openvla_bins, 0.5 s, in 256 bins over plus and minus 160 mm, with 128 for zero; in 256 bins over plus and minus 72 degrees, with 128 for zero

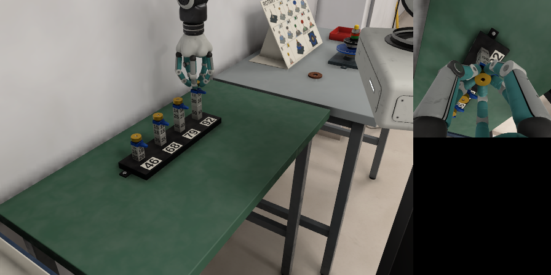R -35 -172 1137, 1 85 53, 53 44 -72, 23, tips 0 -16 147, 17 -5 147, 12 17 147, -12 17 147, -18 -5 146. Base. Camera 599, -2 -85 -53

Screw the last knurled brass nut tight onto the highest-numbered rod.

128 132 131 128 139 134 12 128 130 127 125 129 126 126 126 126 130 125 126 131 129 126 128 128 128
